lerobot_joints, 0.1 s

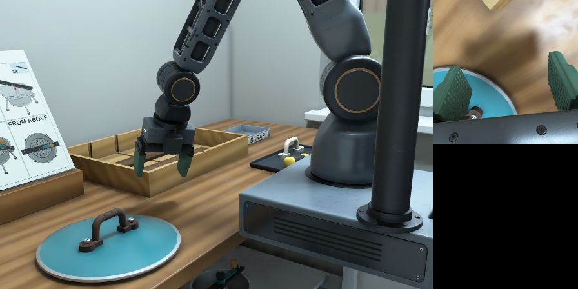R joints -26 18 134 -33 15 89, 406 142 89, 30 -1 -95, -50 -86 -14, 84. Torso joints 519. Base. Camera -207 797 368, 56 -79 -25, -81 -58 -1
{"j1.pos": -26.5, "j2.pos": 18.5, "j3.pos": 133.5, "j4.pos": -33.5, "j5.pos": 15.1, "j6.pos": 89.1, "grip.pos": 90, "t1.pos": 519.2, "forward.pos": 0.0, "left.pos": 0.0, "turn_left.pos": 0.0}

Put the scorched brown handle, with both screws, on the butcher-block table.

{"j1.pos": -37.9, "j2.pos": 20.5, "j3.pos": 131.3, "j4.pos": -45.2, "j5.pos": 17.3, "j6.pos": 101.3, "grip.pos": 90, "t1.pos": 519.2, "forward.pos": 0.0, "left.pos": 0.0, "turn_left.pos": 0.0}
